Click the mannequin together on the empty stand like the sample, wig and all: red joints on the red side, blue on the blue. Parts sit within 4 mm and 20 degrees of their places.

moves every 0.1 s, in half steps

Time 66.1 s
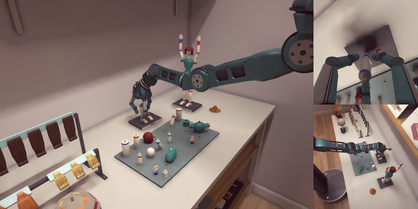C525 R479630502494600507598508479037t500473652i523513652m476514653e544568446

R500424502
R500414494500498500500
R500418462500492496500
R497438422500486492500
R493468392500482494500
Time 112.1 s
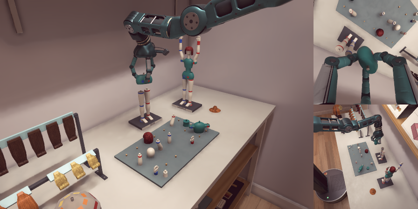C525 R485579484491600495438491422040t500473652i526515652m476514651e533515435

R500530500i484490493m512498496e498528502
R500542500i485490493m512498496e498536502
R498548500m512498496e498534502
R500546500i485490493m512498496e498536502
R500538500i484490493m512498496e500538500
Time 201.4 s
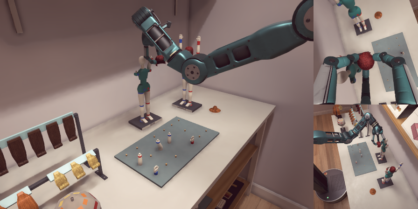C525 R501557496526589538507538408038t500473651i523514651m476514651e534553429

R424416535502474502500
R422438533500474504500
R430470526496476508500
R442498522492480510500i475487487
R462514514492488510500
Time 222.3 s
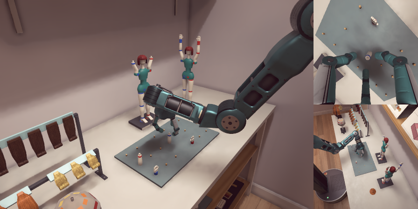C525 R511627453512597523454526415051t500466653i529517653m471517653e558586404

hold
hold
R500510498t500504500i496498500m504498500
R500522498500502500500t500505500i495497500m505497500
R500534498t500505500
R500542500i498499500
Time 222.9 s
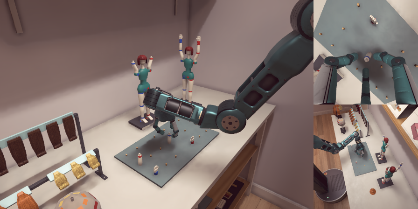C525 R511631453512597523453526415042t500471653i525514653m475515653e558586404

R502546500t500506498i492495497m508496497
R500546500t500502500i498499500m502499500
R500534500t500504499i494497498m506497498
R500522500t500509497i489494496m511494496
Rt500499501i501501501m499501501
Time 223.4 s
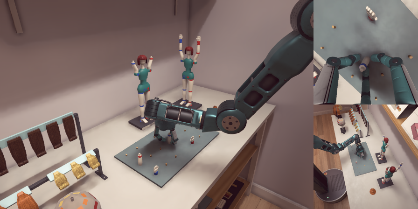C525 R511641453512597523453526415026t500478651i518510651m482510650e558586404

hold
R500500500
hold
Rt500503500i498499500m502499500
Rt500509500i492495500m508496500
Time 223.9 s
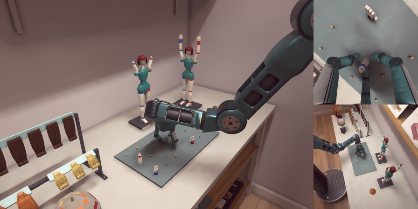C525 R511641453512597523453526415033t500475653i521512653m479512653e558586404

Rt500513500i489494500m510494500
Rt500505499i497498499m503498499
Rt500508497i491495496m509495496
Rt500514492i482490489m518490489
Rt500521489i474485483m526485483
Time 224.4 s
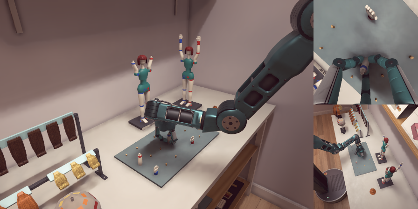C525 R511641453512597523453526415012t500486651i512507651m487507651e558586404

Rt500521489i474485482m526485482
R500496500t500520489
R500484500
R500468500
R496452504500498500500
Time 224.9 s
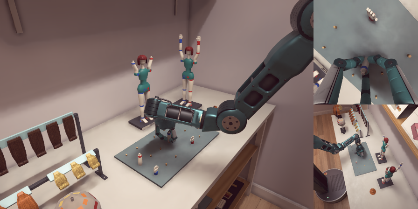C525 R511638453512597523453526415010t500487651i512507651m488507651e559586404

R490440508500494498500
R474422518498488498500
R458406528496480496500
R446396538496474496500
R442394542498470496500
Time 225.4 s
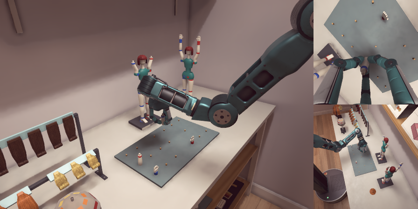C525 R504617459511597522466525409010t500487651i512507651m488507651e551581408

R442394544498468496500
R442392542500466498500
R446392542500464498500
R448390544500464498500
R452390544500462498500
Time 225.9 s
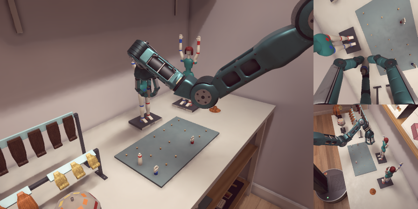C525 R489589470507597524496524403010t500487651i512507651m488507651e538567416

R454392544500462498500
R458394546500460498500
R462396548498460500500
R468406550498460504500
R470416554496458506500
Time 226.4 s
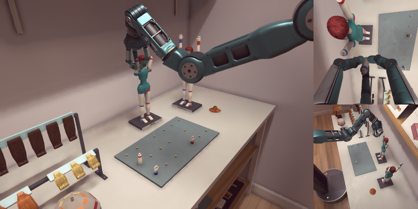C525 R478561483499597524530523407010t500487651i512507651m488507651e530549427

R476432554496460506500
R480448552496464508500
R486472542496472508500
R490492530498480506500
R496514514498490504500
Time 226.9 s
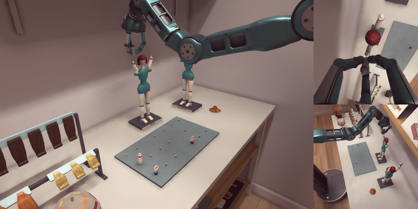C525 R473550495488598519554522419010t500487651i512507651m488507651e532538438

R498526504500496502500
R500522500
hold
hold
hold
hold
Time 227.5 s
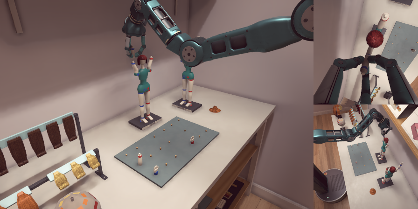C525 R473554495487597519556523420010t500487651i512507651m488507651e533541438

R498506502494500496500
R496512504490500492500
R498512504492500494500
R500512500
R502510500
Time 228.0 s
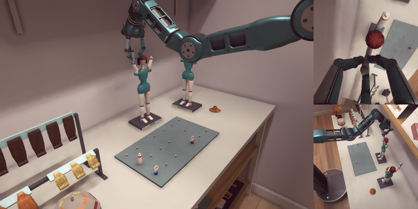C525 R473557495491599514556516419010t500487651i512507651m488507651e532538440

R500508498
R500508500
R500508500
R500506502
R500502500
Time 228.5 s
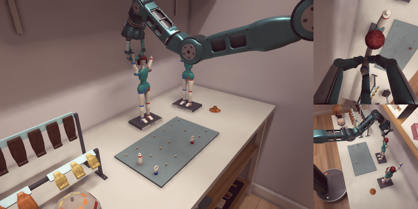C525 R473558496491599514556517419010t500487651i512507651m488507651e533539439

hold
hold
hold
hold
R500508500
R500516500
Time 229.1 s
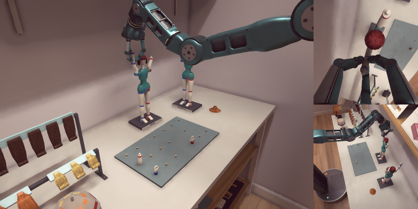C525 R473559495490599514556517419010t500487651i512507651m488507651e533540439

R500518500
R502520502
hold
hold
R500506504
